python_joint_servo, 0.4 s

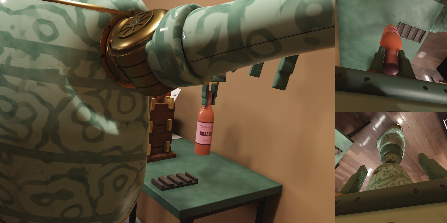R joints 139 71 -98 130 -94 127 -132, 278 -268 451, -9 12 -99, -48 -88 -6, 110. L joints 92 29 -78 62 125 -122 -11, 597 237 297, 0 0 -100, -100 -8 0, 29. Torso joints 376. Base. Camera -217 -674 495, 56 80 -20, 83 -56 9
right.servo_j([2.417, 1.234, -1.702, 2.267, -1.641, 2.222, -2.305])
right.gripper.move(0.110)
left.servo_j([1.611, 0.498, -1.354, 1.081, 2.175, -2.130, -0.187])
left.gripper.move(0.029)
torso.move(0.376)
base.move(0.000, 0.000, 0.000)

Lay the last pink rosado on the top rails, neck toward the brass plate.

right.servo_j([2.416, 1.237, -1.707, 2.263, -1.647, 2.224, -2.313])
left.servo_j([1.615, 0.490, -1.355, 1.071, 2.178, -2.134, -0.187])
left.gripper.move(0.000)
base.move(-0.051, 0.051, -0.003)
